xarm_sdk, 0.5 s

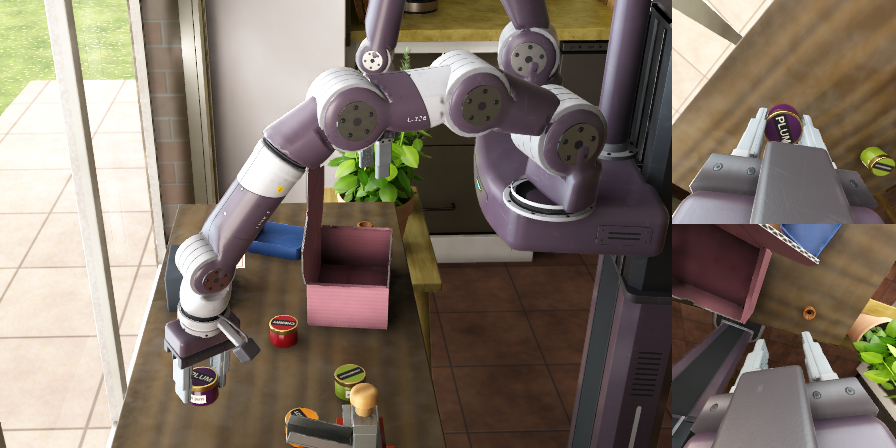R 332 -215 182, -1 0 -100, 57 -82 -1, 50. L 554 348 78, 13 -12 -98, -73 -69 -1, 47. Base. Camera 268 1317 871, 8 -88 -47, -100 -9 0
right.set_servo_cartesian([331.9, -214.6, 181.8, -179.6, 0.7, 34.9])
right.set_gripper_position(452)
left.set_servo_cartesian([553.6, 347.9, 77.8, -179.4, -10.3, -46.8])
left.set_gripper_position(426)
base.move(0.0, 0.0, 0.0)

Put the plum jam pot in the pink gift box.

right.set_servo_cartesian([331.7, -215.1, 181.8, -179.5, 0.6, 34.9])
left.set_servo_cartesian([458.1, 276.4, 122.2, -179.9, -10.1, -54.4])
left.set_gripper_position(327)
base.move(-0.1, 0.0, 0.0)
